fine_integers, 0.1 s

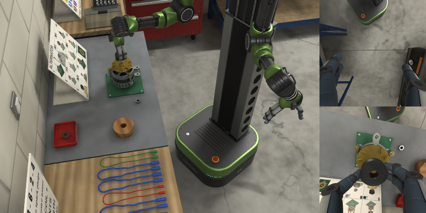R 464 -349 215, 0 2 -100, 27 96 2, 41, tips 0 -29 144, 12 29 146, -12 30 146. L 199 481 256, 0 0 -100, -81 59 0, 126, tips 0 75 145, 12 -74 147, -12 -74 147. Base. Camera 1175 893 1439, -40 -52 -76, -77 63 -3
46417,-34900,21515,4242,31126,333,4149,0,-2882,14433,1152,2946,14607,-1151,3006,14624,19879,48086,25567,14238,-28004,23,12610,0,7518,14543,1152,-7408,14653,-1151,-7408,14653,0,0,0

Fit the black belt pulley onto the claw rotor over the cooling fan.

46493,-34799,21256,4230,31107,396,2673,0,-1346,14006,1151,1687,14315,-1152,1635,14325,19843,48059,25585,14238,-28000,23,12610,0,7519,14542,1152,-7410,14652,-1151,-7410,14652,12,3,4
